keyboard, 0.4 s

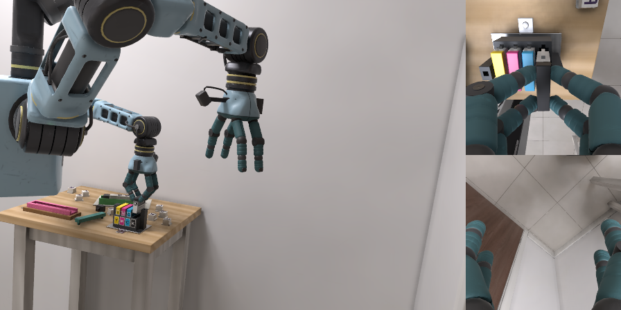R 15 135 824, 0 100 0, -51 0 86, 112, tips 19 -66 131, 19 66 131, -19 66 131, -19 -66 131. L -253 363 1279, -2 100 0, 96 1 -27, 8, tips 18 12 130, 19 -13 129, -19 -12 130, -19 13 130. Base. Camera 1269, 2 15 99, 99 -11 0

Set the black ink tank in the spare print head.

L> f17 s1 x8
